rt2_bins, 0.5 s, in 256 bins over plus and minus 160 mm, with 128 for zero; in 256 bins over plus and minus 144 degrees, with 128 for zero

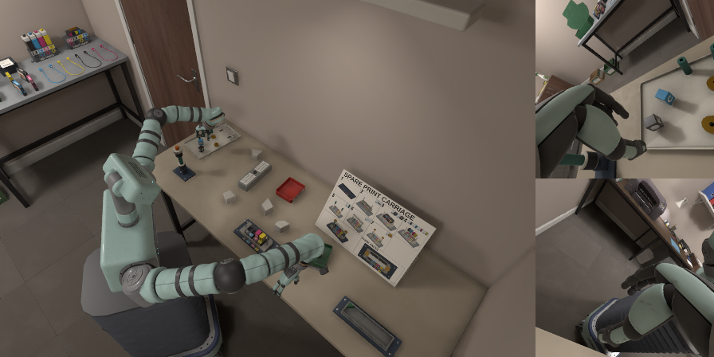R 522 -308 181, 0 0 -100, -96 -30 0, 63, tips 13 2 105, 18 77 106, 3 77 105. L 370 633 117, 0 -2 -100, 84 -54 1, 24, tips 13 -14 104, 13 -64 105, 5 -36 62. Base. Camera 330 -782 1314, 18 65 -74, 96 -28 -1

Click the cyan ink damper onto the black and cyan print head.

0 128 128 128 128 128 128 56 128 128 128 128 128 128 128 128 128 117 188 88 128 128 144 178 128 128 128 128 128 128 128 128 128 128 128 128
